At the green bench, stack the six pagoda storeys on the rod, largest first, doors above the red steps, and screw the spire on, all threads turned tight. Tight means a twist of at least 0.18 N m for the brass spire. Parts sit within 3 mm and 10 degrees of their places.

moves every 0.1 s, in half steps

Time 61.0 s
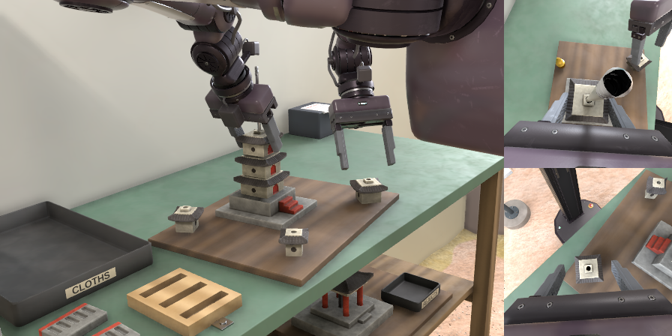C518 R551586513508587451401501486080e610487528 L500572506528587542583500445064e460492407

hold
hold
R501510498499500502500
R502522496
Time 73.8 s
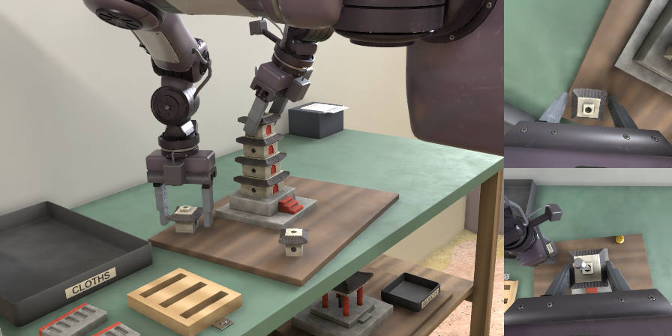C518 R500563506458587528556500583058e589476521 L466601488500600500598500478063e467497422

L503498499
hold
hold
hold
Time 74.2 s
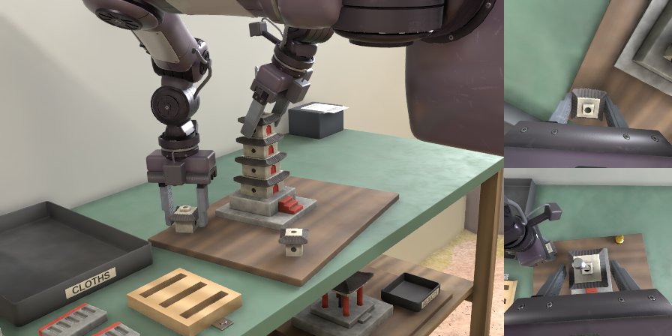C518 R500564506459587528556500583076e589476520 L466601488500600500598500478051e467497422

R502498496 L501498498499500502495
hold
L503498499500500500500
hold
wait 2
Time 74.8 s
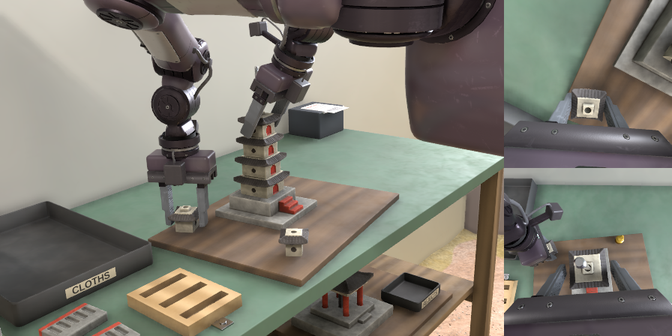C518 R500564506459587528556500583076e589476520 L466601489500600500598500478051e467497422

R507488494500496500500 L502488496
R515474491500490500500 L503472497
R526458481500484500500 L508448501500506500500
R539450471499478497493e544474504 L515428507500514500500e505460502
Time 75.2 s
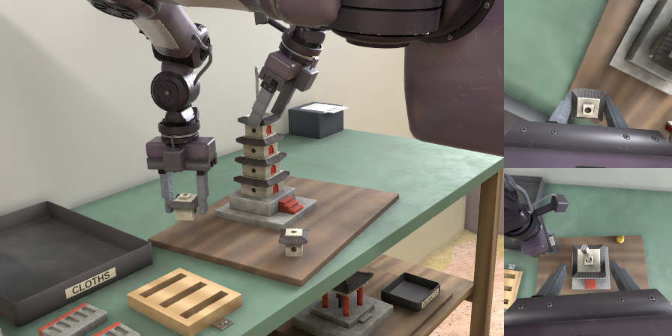C518 R503557503457587524548500588076e593474521 L467593489500600500597500475051e466494421

R552460462495478491500e543474502 L525416509500522500500e511450505
R557482451491480485491 L530410511500530500500e516448509
R541520442491486476500 L533408515500534500500
R520554435488492468500 L532408516500534500500
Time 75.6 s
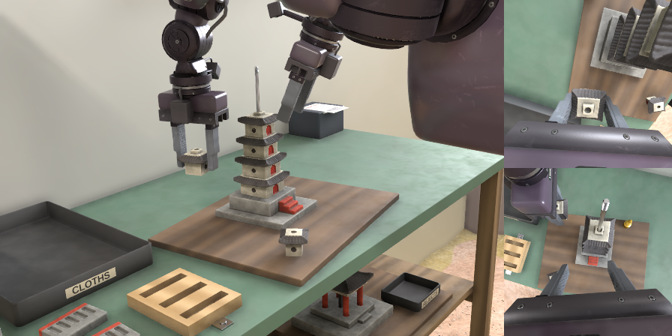C518 R514557492467593513536500593067e598470521 L474573492500600500588501453051e469482421

R505574430487492466500 L532408516500536500500e531440514
R497578424488490468500 L533408515500536500500e538430513
R496576420493486473500 L536406514500536500500e541436512
R498572416495482478500 L536406514500536500500e548436510
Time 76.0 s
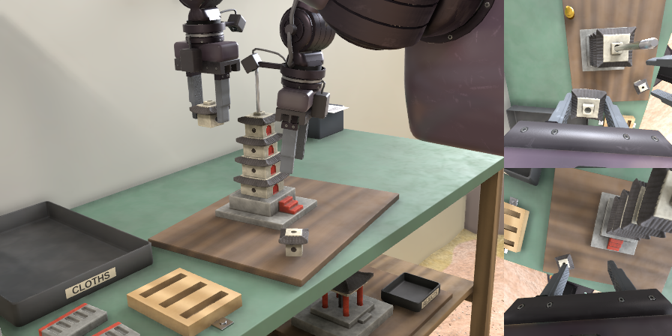C518 R513574475489599503527500596067e578476515 L480553496500600500572500431051e476468422

R500568417495478482500 L536406514500534500500e552438510
R498560425496478485500 L537406516500534500500e551452514
R498544445497484488500 L541416521500536500500e548466519
R498526466499492493500 L545428522500536500500e549474524
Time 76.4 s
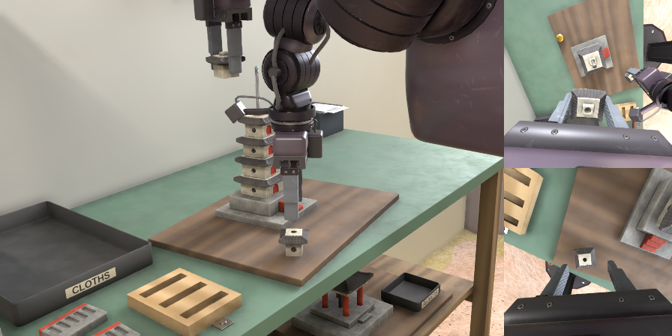C518 R512586461500600500514500599067e563484506 L488534500500600500551501414051e486456424

R500512485499496497500 L548450521500536500500
L544472520500536500500
L533488515500536500500
L522496510500540500500
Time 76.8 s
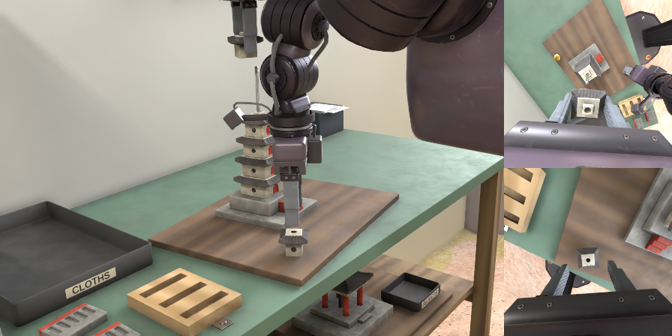C518 R512587460500600499513501599067e561485504 L496528504500600500525500403051e494452427

L512498503500560500500
L507498499500582500500
L505500498502586501500
L506500501502576501500e519486497
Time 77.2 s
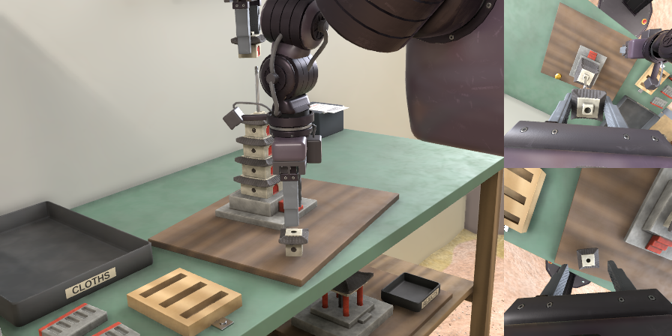C518 R512587460500600499513500599067e561485504 L498529505500600500467500406051e498450427

L510502502500558500500
L514504504500538500500
L514506504500520500500
L510504502
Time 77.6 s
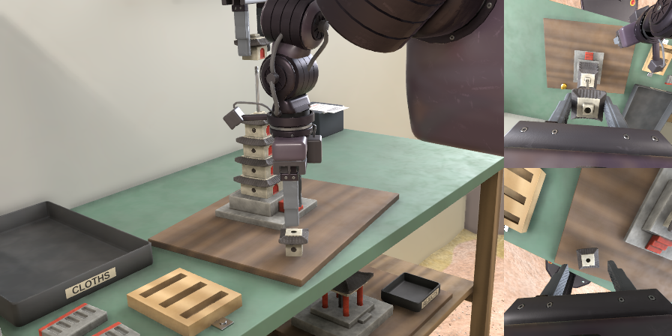C518 R512587460500600499513501599067e561485504 L500530506500600500444500417051e501448427

hold
hold
hold
L502500496
L504504495
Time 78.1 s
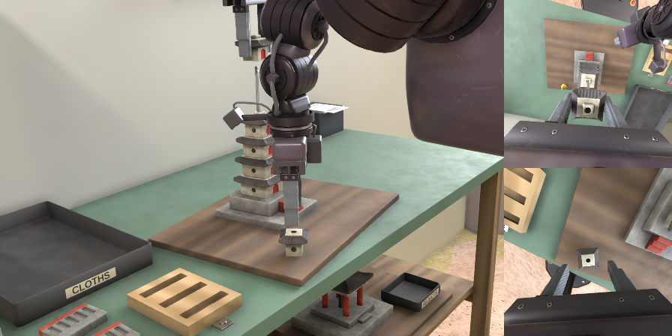C518 R512587460500600499513500599067e561485504 L500530506500600500445500417051e501448427

L504508495
L502510496
L501510498
L503510499
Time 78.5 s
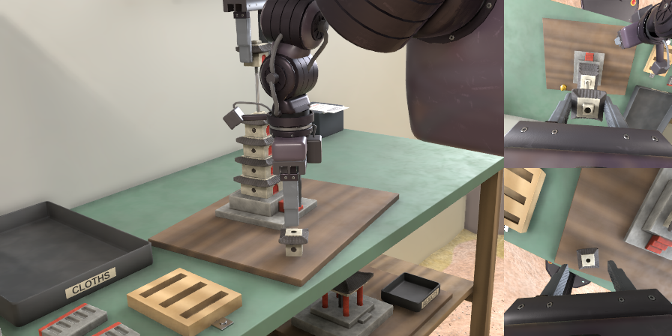C518 R512587460500600499513500599067e561485504 L500533506500600500445500417051e499449427

L503510499
L502510496
L502510496
L501508498
